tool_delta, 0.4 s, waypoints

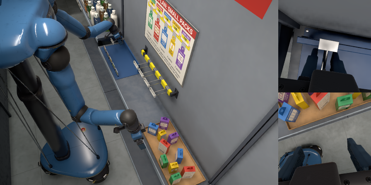R 50 1001 544, 28 96 7, 25 0 -97, 94. L -118 1148 1566, 33 93 14, 39 0 -92, 30. Base. Camera 1988, 3 76 65, 100 -4 0

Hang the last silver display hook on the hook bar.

L500500500500500500470 B500500500
